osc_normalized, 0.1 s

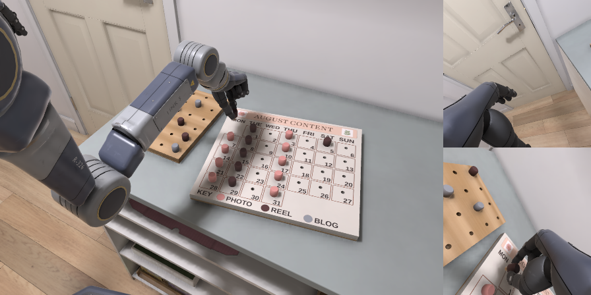R 556 -352 841, 0 -29 -96, 100 0 0, 6, tips 15 30 124, 16 58 125, 7 45 63, -10 43 55, -22 42 50. L 514 207 1006, 0 0 -100, -100 0 0, 96, tips 15 12 123, 21 -106 124, 4 -106 125, -13 -107 122, -28 -104 102. Base. Camera -80 -486 1353, 69 18 -70, 23 -97 -3

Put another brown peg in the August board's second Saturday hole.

[-0.040, -0.139, -0.003, 0.001, 0.000, 0.018, 1.00, 0.000, 0.000, 0.000, 0.000, 0.000, 0.000, 0.000, 0.000, 0.000, 0.000, 0.000, 0.000, 0.000, 0.000, 0.000, 0.000, 0.000, 0.000, 0.000, 0.000, 0.000, -1.00, 0.000, 0.000, 0.000, 0.000, 0.000, 0.000, 0.000, 0.000, 0.000, 0.000, 0.000, 0.000, 0.000, 0.000, 0.000, 0.000, 0.000, 0.000]
